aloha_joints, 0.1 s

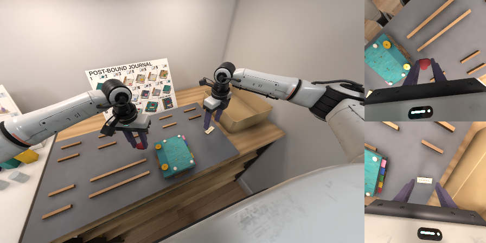R joints 74 56 -77 95 -99 90 19, 482 -314 74, 0 0 -100, 34 -94 0, 71. L joints 80 17 -84 86 -100 93 -136, 474 42 80, 0 1 -100, 42 91 1, 38. Torso joints 358. Base. Camera 145 -28 527, 64 -24 -73, -35 -94 0
[1.394, 0.295, -1.472, 1.506, -1.742, 1.615, -2.378, 0.29, 1.286, 0.969, -1.340, 1.666, -1.734, 1.578, 0.333, 0.56, 0.358, 0.000, 0.000, 0.000]

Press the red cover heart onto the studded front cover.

[1.399, 0.166, -1.486, 1.460, -1.742, 1.612, -2.409, 0.22, 1.286, 0.970, -1.339, 1.666, -1.733, 1.577, 0.333, 0.56, 0.358, 0.000, 0.000, 0.000]
